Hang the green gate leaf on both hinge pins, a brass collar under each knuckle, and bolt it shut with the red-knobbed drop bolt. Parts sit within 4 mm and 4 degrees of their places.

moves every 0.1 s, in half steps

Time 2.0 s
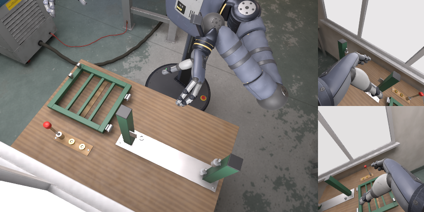C564 R425637417546553428416498445096t515488623i521606624m504606625r487607622l472604602e436669523 L519642338426561472463496593096t515512623i521394624m504394625r487393622l472396602e604649336

hold
Rm500498500
Ri498500500m500481499r500489501l500498501
Ri496500500m500456485r500458494l502476507
Ri495500500m502446462r502437467l506446496
Rm502461457r503451448l507440468
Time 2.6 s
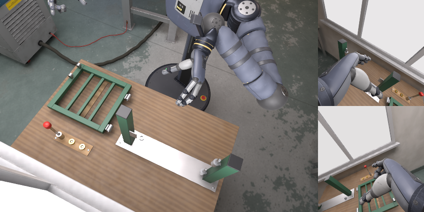C564 R425637417546553428416498445075t515488623i517605624m505552598r489549601l476560605e436669523 L519642338426561472463496593096t515512623i521394624m504394625r487393622l472396602e604649336

Ri498500500m502484470l505463455
Rl501490466
Rm500499494
Rm500500496r500500498l500502495
Rr500501496l501501497 B502500504
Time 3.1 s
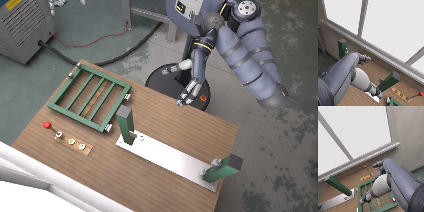C564 R425637417546553428416498445072t515488623i515606624m506544575r490539569l478539561e436669523 L519642338426561472463496593096t515512623i521394624m504394625r487393622l472396602e604649336

Rr500501496 B506500516
Rr500500498l500500499 B511500533
R500502493r500500499 L500502496 B517501548
L503502495 B522501559
R501500494 L503502495 B524501567
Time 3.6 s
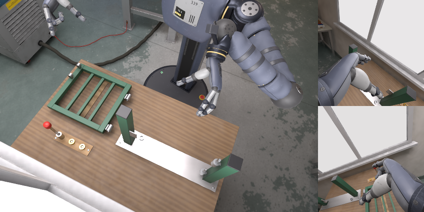C564 R430637389557553436426498433072t515488623i515606624m506544575r490540566l479539560e425669500 L535642327431561461449496586096t515512623i521394624m504394625r487393622l472396602e617649338

B525502571
B526502572
B525502566
R501500498 B522501558
B518501547
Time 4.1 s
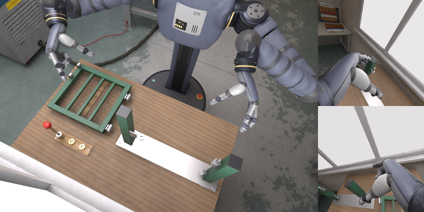C564 R446638349570553452445499417072t515488623i515606624m506544575r490540566l479539560e414669454 L563642314442561446429496571096t515512623i521394624m504394625r487393622l472396602e640649346

R500498504 B512501534
R499498506 B506500519
L498498503
R498498508
L496498502
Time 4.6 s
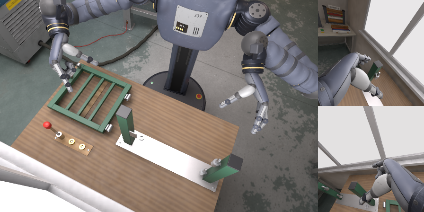C564 R449637343572553456449498414072t515488623i515606624m506544575r490540566l479539560e413668443 L568642313445561443426496567096t515512623i521394624m504394625r487393622l472396602e646649349

hold
hold
R501500498
hold
hold
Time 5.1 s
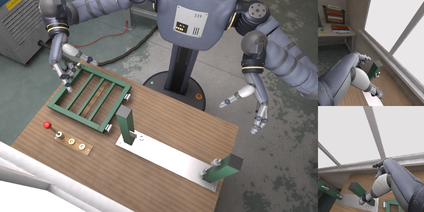C564 R449637343573553456449498414072t515488623i515606624m506544575r490540566l479539560e413668443 L568642313445561443426496567096t515512623i521394624m504394625r487393622l472396602e645649348

hold
hold
R494522491509510501500t500508502i500492502 L511512493505504496500e523492516
R486548480520522503500t500512501i500489501 L523526486510508492500e551484536
R482572472536540506500t500511501i500488501 L531534479515514488500e556484546
R479584469549556509500t500509498i500488493 L537540478521520485500
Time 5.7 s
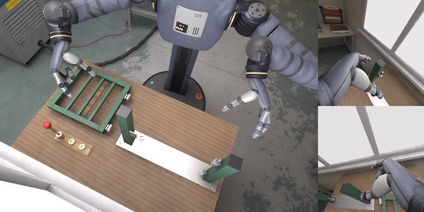C564 R446647339564561453436510424055t515499625i515594625m506544575r490540566l479539560e412667441 L572647311446567450430496571096t515512623i521394624m504394625r487393622l472396602e653646354

R476590467541560513500t500509493i500488487 L540548477528524482500
R475592464529554518500t500512486i501488484 L540552480531528479500
R477596465520544517500t501511484i500497492 L540556489531530479500
R477596465514536516500t500505491i500497495e525538459 L540556499529530480500
R478598463509532515500t499502498i499499499 L539558505524528480500
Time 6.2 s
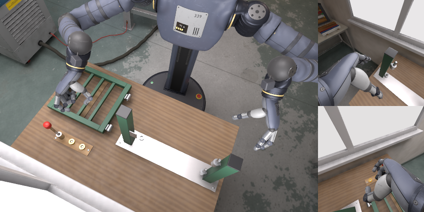C564 R439673329532580449408514464031t516515608i516579609m506544575r490540566l479539560e416670427 L583662309451586485448486584096t515512623i521394624m504394625r487393622l472396602e664645366

R479598461509530512500t500505500i501494498m500500498r500500498l500500498 L536560510521528478500
R479598461507528511500t500502500i500499500m500500499r500500499l501500500 L536560515518528478500
R480598464507528511500t501506497i501495497m500500498r500500498l500500498e520516470 L535558516515528476500
R481600465505526510500t500499498i500502499m500500501r500500501l500500501e513496468 L532558520512528472500
R481598465506524509500i500503500e509486463 L530558523510530469500
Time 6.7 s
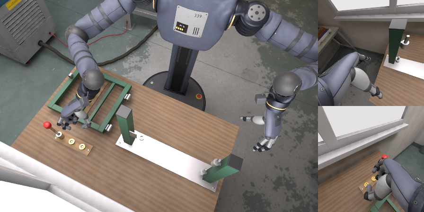C564 R433700319510586449401506490024t516520607i517574606m506544573r490540565l479539558e422676418 L593678313471595510468481593096t515512623i521394624m504394625r487393622l472396602e668644372

R481600470506522509500e512488458 L529560522509536463500
R483598473505520508500t500498500e516490458 L528558519509538459500
R490590482504514505500t500499500e515490464 L525554520509536459500
R495576490503510502500e511488471 L522548518507530462500
R498558496e507492481 L519542514506524471500
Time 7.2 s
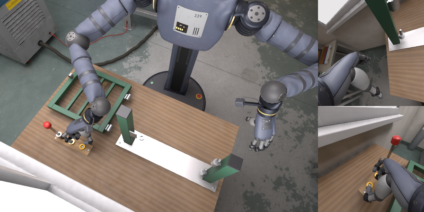C564 R428725313497588453400500506029t516516607i516578607m506544574r490540566l479539560e425673408 L602693319511597521492480598096t515512623i521394624m504394625r487393622l472396602e667647371

R500544500e505494489 L517532510505516480500
R501526503500500500500e501498494 L510518506503508488500
L502506504
hold
hold
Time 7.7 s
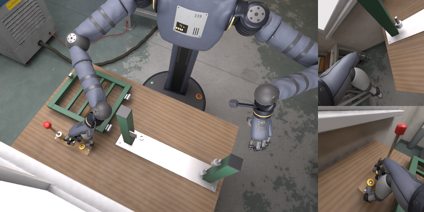C564 R428731313497588453400500507029t516516607i516578607m506544574r490540566l479539560e426672407 L605698321522595522497478598096t515512623i521394624m504394625r487393622l472396602e666649370

R500516500t500504500i500496500e503496495
R500532500t500505500i500495500e505498491
R500538500t501504500i501495500e506500490
R500534500t501503499i501495500e506500490
R500520500i501495500
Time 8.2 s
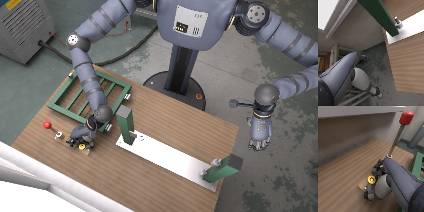C564 R428738313497588453400500507021t517521607i517571607m506544574r490540566l479539560e427672405 L605698321522595522497478598096t515512623i521394624m504394625r487393622l472396602e666648370

Rt500502500i500495500
Ri500495500
Rt500503500i500495500
Rt501504500i501495500
Rt501504500i501495500
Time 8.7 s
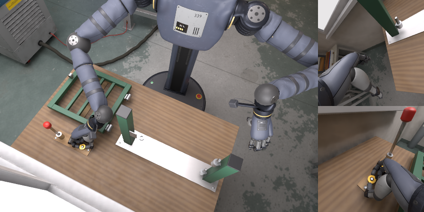C564 R428739313497588453400500507013t517525606i518564608m506544574r490540566l479539560e427672405 L605698321522595522497478598096t515512623i521394624m504394625r487393622l472396602e666648370

Rt501504500i500501500
Rt500500499i500499499
Rt500502499i501496498m500500499r500500499l500500499
Rt500503498i501493497m500500497r500500497l501500497
Rt500505498
